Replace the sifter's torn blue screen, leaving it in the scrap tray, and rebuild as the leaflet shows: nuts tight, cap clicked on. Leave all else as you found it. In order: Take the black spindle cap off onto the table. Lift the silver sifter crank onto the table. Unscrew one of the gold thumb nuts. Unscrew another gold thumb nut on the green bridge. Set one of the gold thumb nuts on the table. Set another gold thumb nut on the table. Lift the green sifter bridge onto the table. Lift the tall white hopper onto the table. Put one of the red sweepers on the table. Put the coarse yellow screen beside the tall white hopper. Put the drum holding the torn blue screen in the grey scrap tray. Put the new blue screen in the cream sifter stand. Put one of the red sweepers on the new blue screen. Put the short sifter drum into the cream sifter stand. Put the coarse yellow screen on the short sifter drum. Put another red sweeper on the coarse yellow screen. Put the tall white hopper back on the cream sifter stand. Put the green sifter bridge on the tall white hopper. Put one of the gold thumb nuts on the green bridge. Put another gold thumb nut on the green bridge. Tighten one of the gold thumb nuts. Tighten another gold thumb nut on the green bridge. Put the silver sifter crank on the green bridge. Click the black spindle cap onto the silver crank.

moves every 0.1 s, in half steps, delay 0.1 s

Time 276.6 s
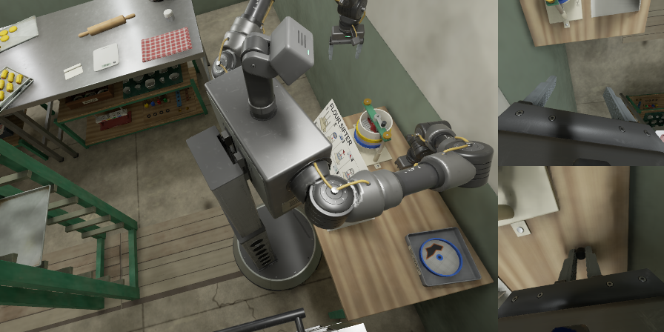C560 R617789381500600500597500523017e607679333 L561715477500600500401500512089e502621492

R494418502500488500500
R492398505500482500500
R489386509498476500500e502416506 Le516506495
R485386511498474500500e499414508
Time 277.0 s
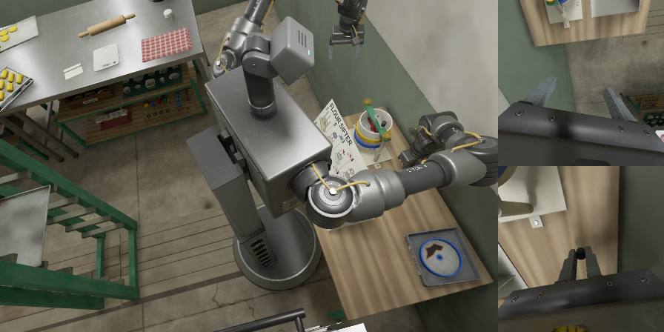C560 R617775381500600501595499530017e609669330 L561715477500600500401500512089e502621492

R479386520498470500500e491418519
R476390526500466500500e487422519
R470392532500464500500
R465396539498464502500
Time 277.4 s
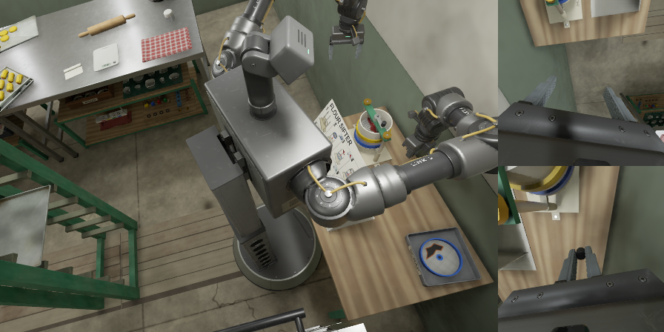C560 R614753385501600500588499548017e608652330 L561715477500600500401500512089e503621492

R456404548498464502500
R450414558500466500500
R441428569500466500500
R436442575500468500500e454462578
